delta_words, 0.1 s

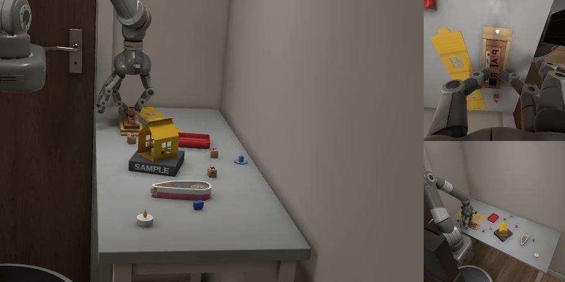R -210 546 1898, 1 100 0, -98 0 -22, 17, tips 0 -22 175, 30 94 176, 0 18 178, -30 94 176. Camera 617, 3 32 95, 100 -8 0

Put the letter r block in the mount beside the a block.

R down 3 tipaway 0 close 14t500507498i500500500m500488496r500500500
